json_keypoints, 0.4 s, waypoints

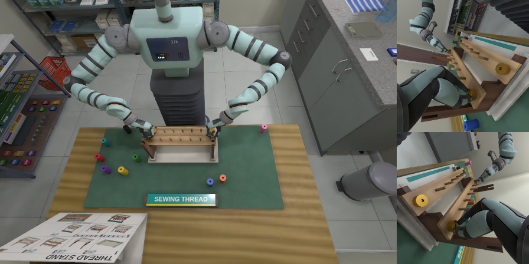R 443 -107 147, 42 2 -91, 3 100 3, 1, tips 13 29 105, 13 48 105, 5 37 62. L 442 202 145, 42 -4 -91, 1 100 -4, 2, tips 12 -29 104, 13 -50 106, 5 -37 62. Base. Camera 830 178 913, -48 -5 -88, -1 100 -5
{"right": {"points": [392.5, -109.0, 255.5, 443.0, -117.5, 146.5, 443.6, -96.3, 147.2], "thumb": [12.7, 28.8, 104.7], "index": [13.4, 48.1, 105.1], "middle": [5.5, 37.0, 62.0]}, "left": {"points": [391.5, 206.8, 253.3, 442.2, 213.0, 144.1, 441.9, 190.8, 145.0], "thumb": [12.0, -28.7, 104.3], "index": [13.0, -50.0, 105.8], "middle": [5.4, -37.1, 62.3]}, "base": [0.0, 0.0, 0.000]}

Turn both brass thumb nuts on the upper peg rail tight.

{"right": {"points": [408.2, -67.6, 250.8, 436.1, -111.1, 141.9, 453.4, -96.7, 143.0], "thumb": [13.7, 29.5, 104.7], "index": [12.5, 52.3, 105.9], "middle": [5.4, 36.2, 61.3]}, "left": {"points": [416.4, 245.7, 249.8, 453.2, 211.1, 140.4, 436.8, 197.0, 141.5], "thumb": [15.6, -29.2, 104.4], "index": [13.8, -48.9, 105.1], "middle": [5.4, -37.0, 61.8]}, "base": [0.1, -0.8, 0.000]}
